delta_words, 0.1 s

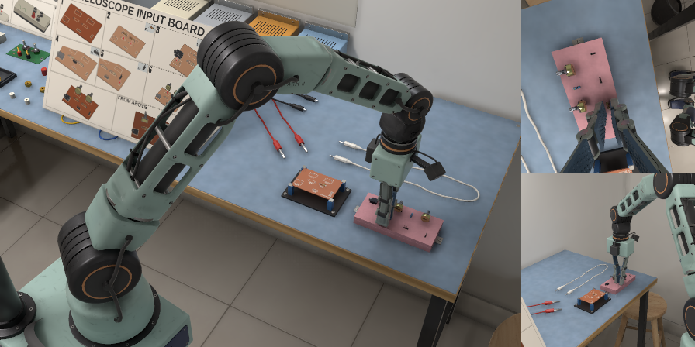R 239 931 859, 1 100 0, -48 0 -87, 10. Base. Camera 1752, 0 69 72, 100 1 0

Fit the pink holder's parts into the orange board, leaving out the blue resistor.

R right 0 close 10 B500500500
